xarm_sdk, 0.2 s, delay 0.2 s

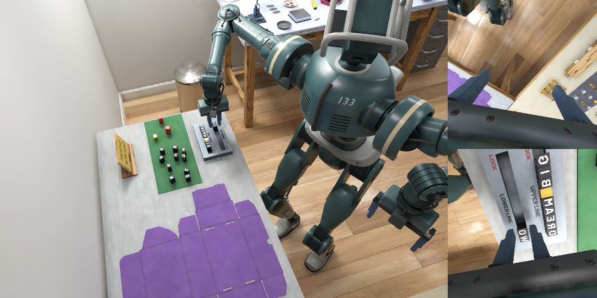R 268 -376 51, 0 0 -100, 90 -43 0, 26. L 292 356 241, 0 0 -100, 0 100 0, 110. Base. Camera 835 390 1031, -40 -50 -77, -75 66 -4
right.set_servo_cartesian([267.6, -375.7, 51.2, 179.9, 0.1, 64.7])
right.set_gripper_position(200)
left.set_servo_cartesian([291.7, 355.7, 240.6, -180.0, 0.0, -179.9])
left.set_gripper_position(850)
base.move(0.0, 0.0, 0.0)

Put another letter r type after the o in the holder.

right.set_servo_cartesian([314.8, -381.1, 60.0, 179.9, 0.1, 57.5])
left.set_servo_cartesian([291.7, 355.9, 240.5, -180.0, 0.0, -179.9])
base.move(-0.1, 0.0, 0.0)
